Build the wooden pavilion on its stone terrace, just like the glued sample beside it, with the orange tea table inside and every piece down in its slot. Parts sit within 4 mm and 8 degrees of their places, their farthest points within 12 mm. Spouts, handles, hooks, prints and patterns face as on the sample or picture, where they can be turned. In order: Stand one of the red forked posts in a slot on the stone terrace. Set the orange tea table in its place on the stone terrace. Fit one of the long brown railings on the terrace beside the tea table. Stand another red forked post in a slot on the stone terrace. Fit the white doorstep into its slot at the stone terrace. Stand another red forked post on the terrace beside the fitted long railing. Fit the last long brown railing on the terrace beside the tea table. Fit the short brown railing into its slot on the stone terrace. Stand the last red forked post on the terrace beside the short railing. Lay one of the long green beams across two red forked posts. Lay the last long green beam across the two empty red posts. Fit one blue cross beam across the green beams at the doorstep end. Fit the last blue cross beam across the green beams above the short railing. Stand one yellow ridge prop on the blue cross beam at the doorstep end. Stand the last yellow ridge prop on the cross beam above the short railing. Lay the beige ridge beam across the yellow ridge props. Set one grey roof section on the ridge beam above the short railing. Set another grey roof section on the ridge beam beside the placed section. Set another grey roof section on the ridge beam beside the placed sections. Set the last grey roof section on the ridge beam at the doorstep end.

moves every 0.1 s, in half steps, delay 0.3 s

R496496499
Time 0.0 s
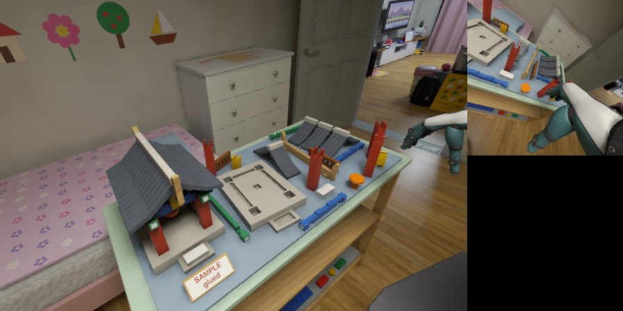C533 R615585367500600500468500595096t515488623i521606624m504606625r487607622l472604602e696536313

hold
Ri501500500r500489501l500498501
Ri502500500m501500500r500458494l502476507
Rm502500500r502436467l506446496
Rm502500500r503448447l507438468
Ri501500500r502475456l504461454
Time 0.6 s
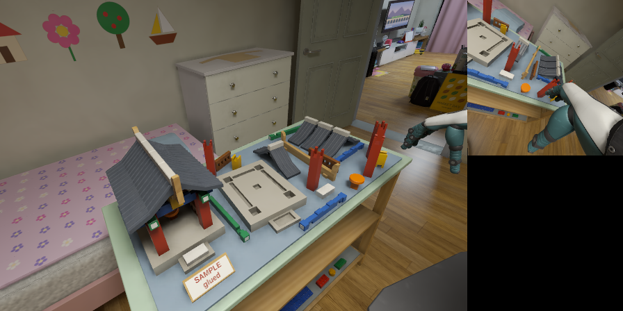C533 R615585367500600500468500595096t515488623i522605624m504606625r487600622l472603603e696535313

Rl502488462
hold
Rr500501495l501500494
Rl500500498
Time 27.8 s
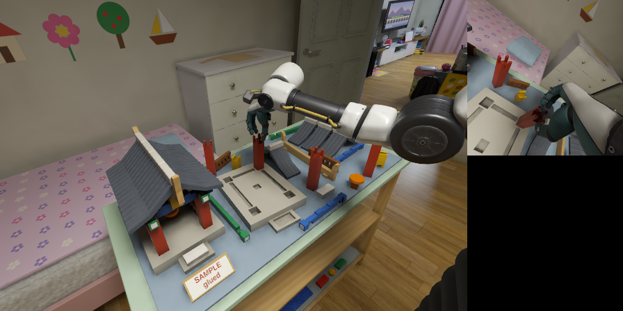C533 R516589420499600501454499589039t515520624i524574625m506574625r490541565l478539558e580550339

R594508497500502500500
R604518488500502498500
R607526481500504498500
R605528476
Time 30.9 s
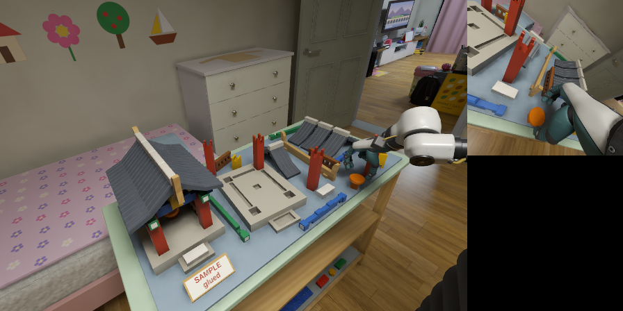C533 R592615394501600499460501592055t515512624i524581625m506582625r490541566l479540559e665555323

R498514499
hold
hold
Rt500506500i499495500m500495500
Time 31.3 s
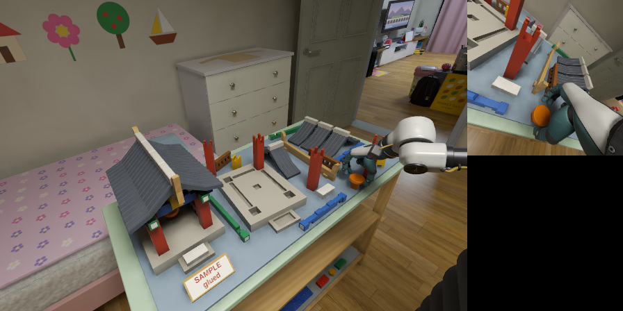C533 R592622394501600499460501592055t515512624i524581625m506582625r490541566l479540559e661558320

hold
Ri500495500
Rt500504500i500495500m500496500
Ri500495500m500496500
Rt500503500i500495500m500496500
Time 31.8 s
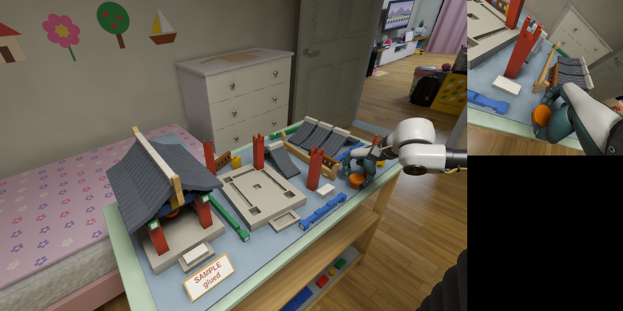C533 R592622394500600499460501592048t515516624i524578625m506579625r490541566l479540559e661558320

Rt500499500i500501500m500496500
Ri500501500m500499500
Rt501508499i500496499m500498499r500500499
Rt501517497i499491498m500495498r500500497l500500498
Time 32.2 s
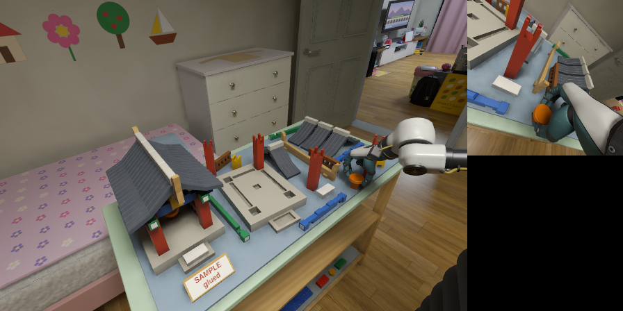C533 R592622394500600499460501592041t515518624i524573625m506575625r490541566l479540559e661558320

Rt502523495i499489498m500491497
R498494500r500500497l501500497
R498488500i499489498m500490498r499500497
R500478500l501500498
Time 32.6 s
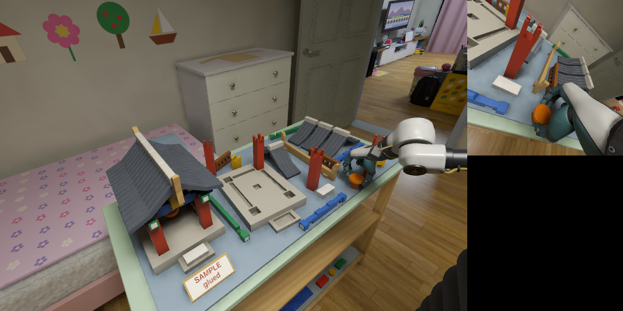C533 R592622394500600499460501592039t515519624i524573625m506574625r490541565l479540559e661558320

R500472498r500500497l500500498
R498470499l500500498
R498472499
R498480500r500501497l500501498
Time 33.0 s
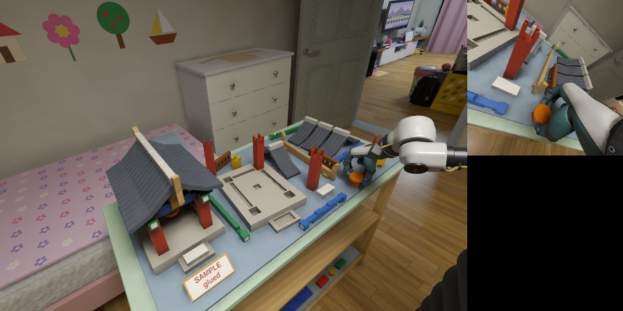C533 R592621395501600499460501592037t515520624i524572625m506573625r490541561l479540556e662558321

hold
hold
Rr499501498l500501499
hold
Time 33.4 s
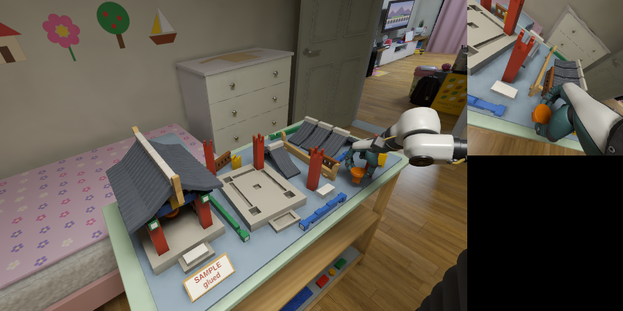C533 R592616395500600500460501592037t515520624i524572625m506573625r490541559l479540553e665555323

R493492489502496501500
R483482473502488501500
R464476455502478500500
R443476444502470500500
R423478441502466501500
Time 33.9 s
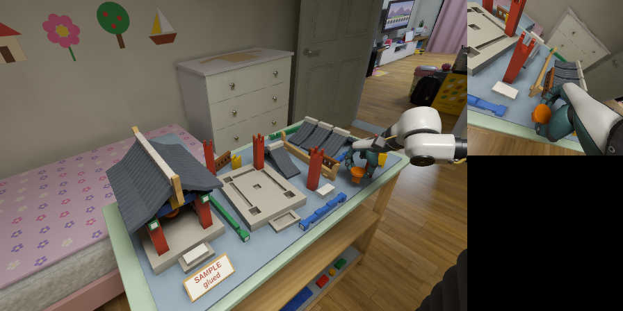C533 R591615393500600500458500591037t515520624i524572625m506573625r490542556l478541552e665555323

R413478441502462501500
R409480449502460500500
R404482456502460500500
R400486470500460502500
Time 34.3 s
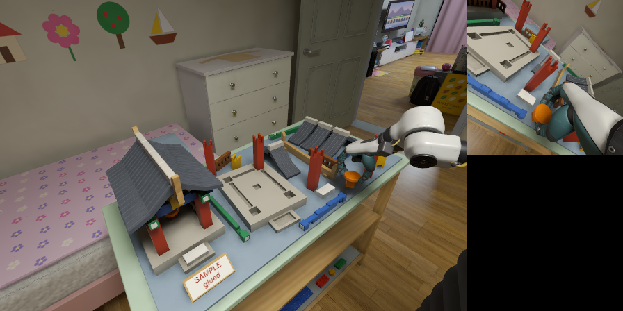C533 R579610383499600502440498580037t515520624i524572625m506573625r490542556l478541551e660560315

R395488485500460502500
R394492506500460502500
R395498524500460500500
R394502539500460500500
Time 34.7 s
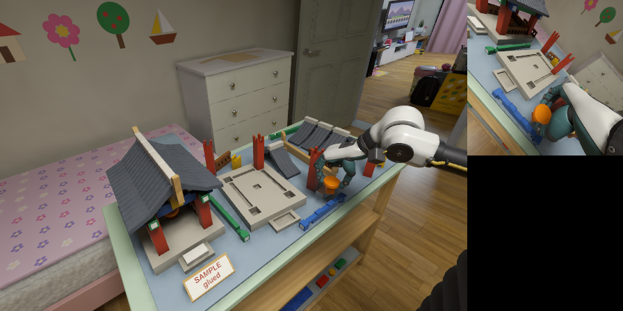C533 R560607375498600503420497560037t515520624i524572625m506573625r490542556l478541551e642569307

R396504545500460500500
R396504547500460502500
R399504548499462502500
R408506544500466502500
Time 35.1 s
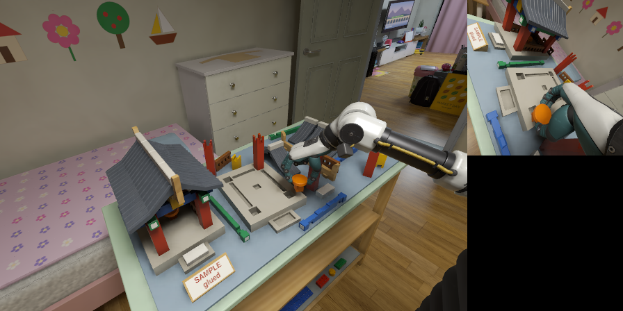C533 R538608380498600502407497536037t515520624i524572625m507573625r490542556l478541551e621570315

R422508536500470502500
R442512525500478500500
R463514518500486500500
R480510509502492501500
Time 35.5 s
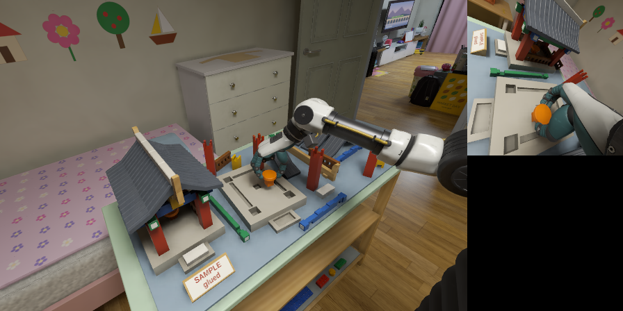C533 R518610390497600501401497510037t515520624i524572625m506573625r490542556l478541551e600563330

R493504504502496501500
hold
hold
hold
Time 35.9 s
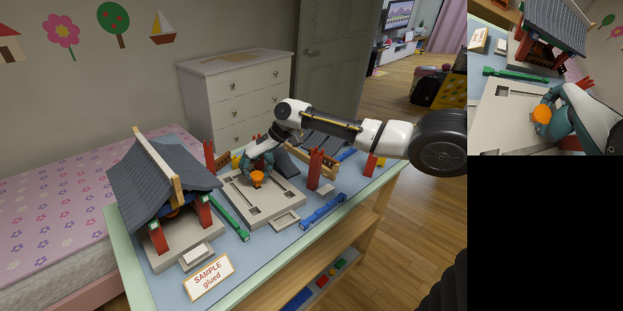C533 R511613394496600501400496501037t515520624i524572625m507573625r490542556l478541551e589556336

hold
hold
R503496495
hold
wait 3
